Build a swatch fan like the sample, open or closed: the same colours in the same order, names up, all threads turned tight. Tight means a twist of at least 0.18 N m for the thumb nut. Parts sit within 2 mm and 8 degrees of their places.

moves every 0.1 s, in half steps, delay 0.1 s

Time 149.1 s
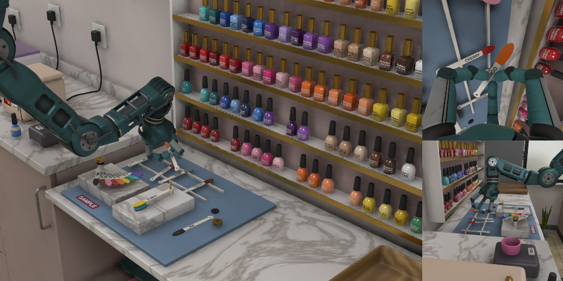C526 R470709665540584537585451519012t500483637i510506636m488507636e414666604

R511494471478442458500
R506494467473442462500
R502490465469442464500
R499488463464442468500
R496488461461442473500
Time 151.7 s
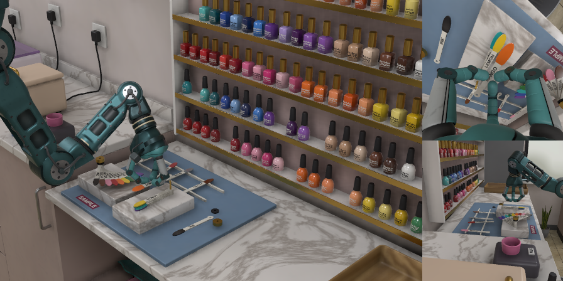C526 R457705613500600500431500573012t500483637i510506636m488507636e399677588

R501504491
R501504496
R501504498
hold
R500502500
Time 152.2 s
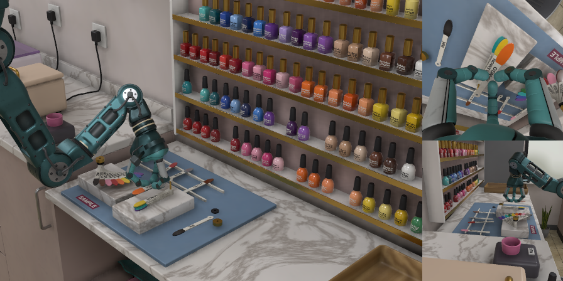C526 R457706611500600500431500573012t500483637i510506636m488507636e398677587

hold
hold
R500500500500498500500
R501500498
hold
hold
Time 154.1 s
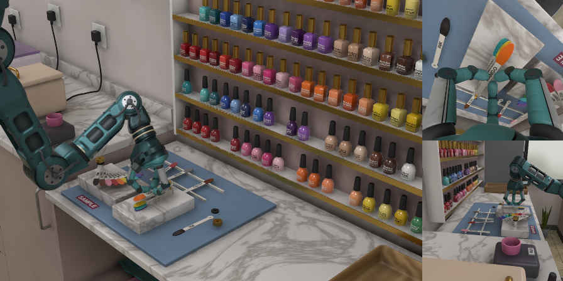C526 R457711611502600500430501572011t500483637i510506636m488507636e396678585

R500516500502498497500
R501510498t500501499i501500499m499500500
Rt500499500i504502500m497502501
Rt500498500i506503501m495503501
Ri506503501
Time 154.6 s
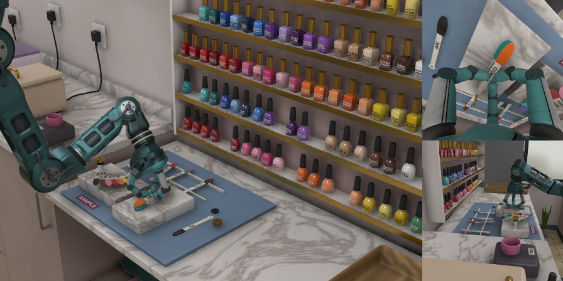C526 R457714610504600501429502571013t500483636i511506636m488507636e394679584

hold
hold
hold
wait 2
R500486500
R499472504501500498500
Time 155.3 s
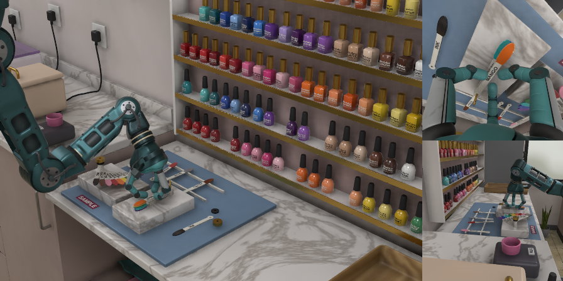C526 R457714610504600501429502571021t500481637i517510637m483510637e394679584

R501460520508498488500
R500458542515496474500
R503464573526494462500
R508474598531492458500
R517488616527488468500
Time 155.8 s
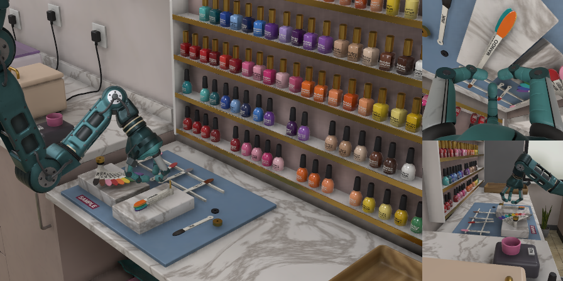C526 R459704622523596515428507569021t500481637i517510637m483510637e392680584

R523500625517486483500
R528510629501486503500
R525518625485486521500
R515526608473488532500
R500532588469488534500
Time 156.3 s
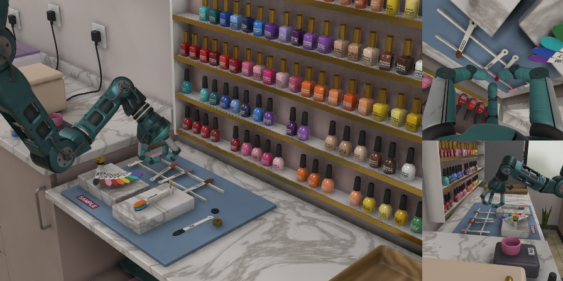C526 R464706653523595520421506561022t500481637i517510637m483510637e398674599

R488538562472488529500
R483540542480490522500
R482536526485492514500
R486524517492494509500
R494514508495498504500
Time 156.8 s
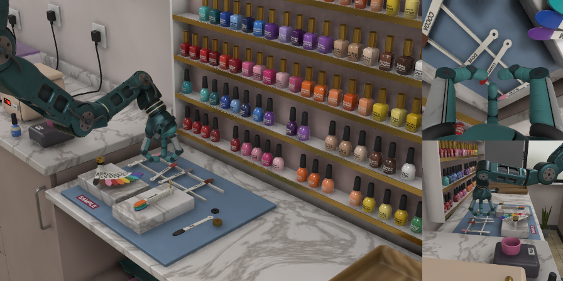C526 R461715666501600501415501553022t500481637i517510637m483510637e409659618

R498506503
R500500500500500500500
hold
hold
R500512500
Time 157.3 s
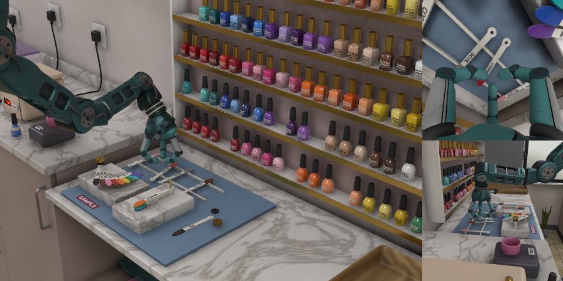C526 R460716666500600500415500553022t500481637i517510637m483510637e409657620

R500526500
R500532500
R500528500
R500524500
R500518500
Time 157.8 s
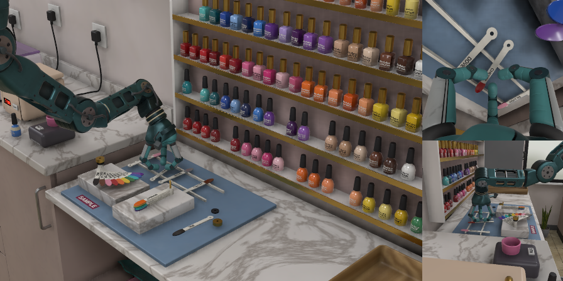C526 R460722666500600500415500553022t500481637i517510637m483510637e410657621

R500512500
R500508500
hold
hold
Rt500504500i497498500m503498500
Rt500506500i495497500m505497500
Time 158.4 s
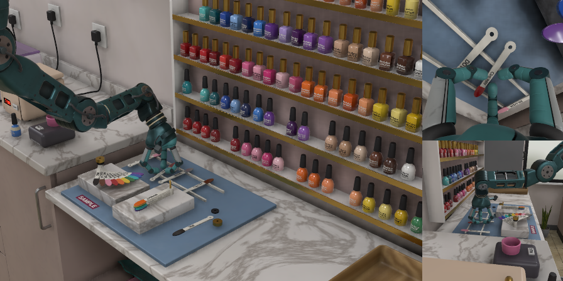C526 R460725666500600500415500553021t500481637i517510637m483510637e410656621

hold
Rt500502500i498499500m505497500
Rt500500499i500500499m506497499
Rt500501498i498499498m502499498
Rt500502498i497498498m502499497
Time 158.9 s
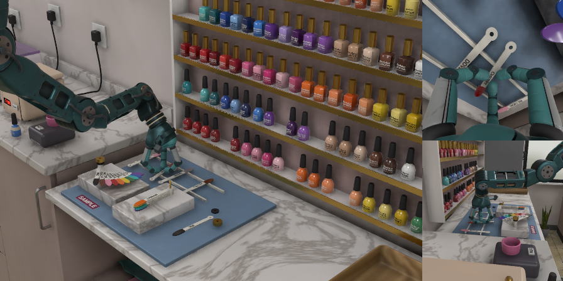C526 R460724666500600500415500553015t500485638i514508638m487508638e410656621

hold
Rt500502499i498499499m501499499
hold
hold
R502498501
R500488500e500486500
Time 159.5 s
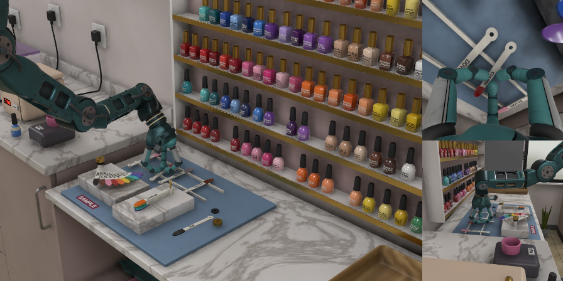C526 R460724666500600500415500553014t500484637i513507637m488507637e410657621

R500472500e500470500
R500456500e500458500
R500446500e501456498
R500444500e499456497
R500450500e500456500
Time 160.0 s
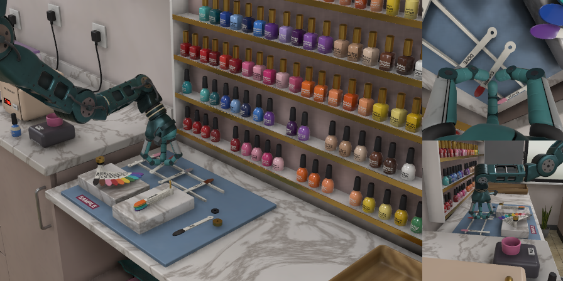C526 R461716666500600500415500553013t500484637i512507636m488507637e410649621

R500456500e500456500
R500458500e500456500
R500456500e500456500
R500458500e500456500
R500456500e500456500
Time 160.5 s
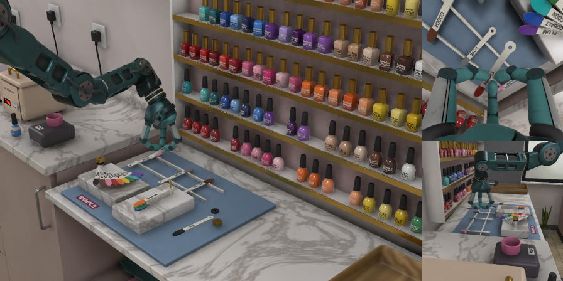C526 R461704666500600500415500553013t500484637i512507636m488507637e410638621

R500456500e500456500
R500458500e500456500
R500464500e500456500
R500474500e502458501
Re502476501
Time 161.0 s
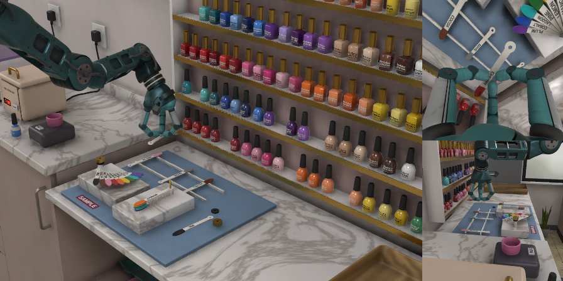C526 R461694666500600500415500553013t500484637i512507636m488507637e410627621

hold
hold
R500498500
hold
R499498497
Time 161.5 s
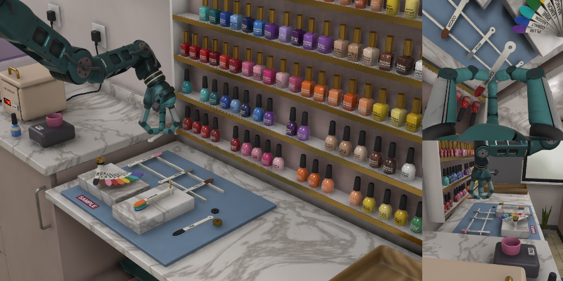C526 R461692666500600500415500553013t500484637i512507636m488507637e410624621

R499500494503508499500
R501502488507518497500
R499504480511530495500
R501504471515542493500
R499506463521554490500
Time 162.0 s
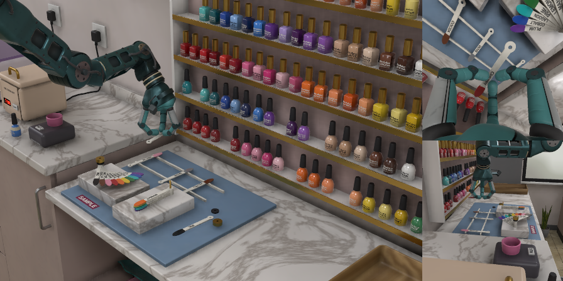C526 R461693664502600504421499562013t500484637i512507636m488507637e409627618

R499508456527564489500
R497510452532568488500
R499510453534570490500
R499510453536568491500
R500508451539568493500
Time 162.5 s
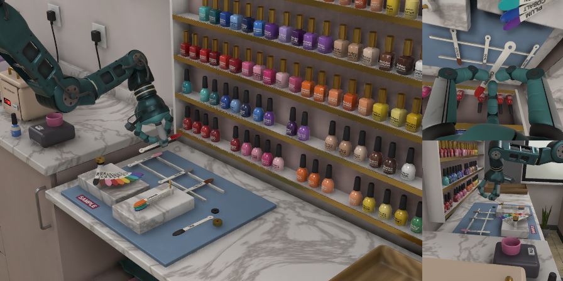C526 R461694655517596521459488590013t500484637i512507636m488507637e403638605

R498508450539568496500
R498506450542568500500
R498506450541568504500
R499508448540568508500
R500508451537568513500
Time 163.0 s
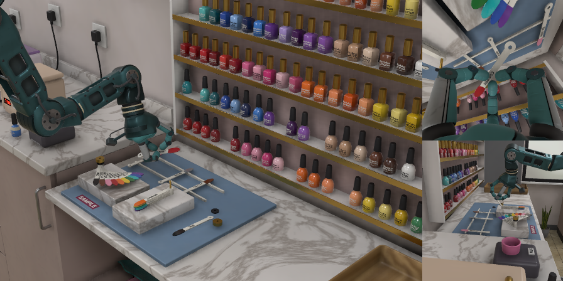C526 R461696642540584537520453586013t500484637i512507636m488507637e395646589

R501508452534568518500
R500506454530568523500
R500506454527568528500
R500508454523568533500
R504508456519568535500
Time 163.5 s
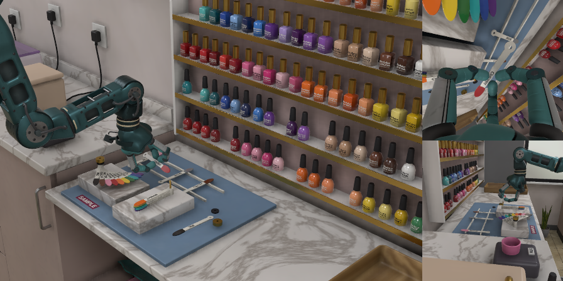C526 R461698629548581533570442542013t500484637i512507636m488507637e392648580

R504508459517570536500
R503508461514570536500
R500508461511570537500
R500508461507568536500
R503510461503568538500
